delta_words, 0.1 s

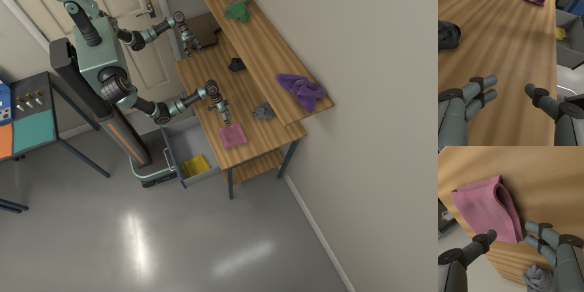R -26 1285 800, 34 87 -36, -6 41 91, 41, tips 0 -30 146, 12 28 147, -12 28 147. L -242 1234 1304, 35 68 -64, -81 -12 -57, 39, tips 0 29 146, 12 -28 146, -12 -28 146. Base. Camera 2148, -6 90 44, 100 6 0

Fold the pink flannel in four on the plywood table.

R right 2 up 7 near 6 tipaway 4 cw 8 tipleft 1 open 1t500500500i500500500m500500500 L right 0 open 1t500500500i500500500m500500500 B500500500
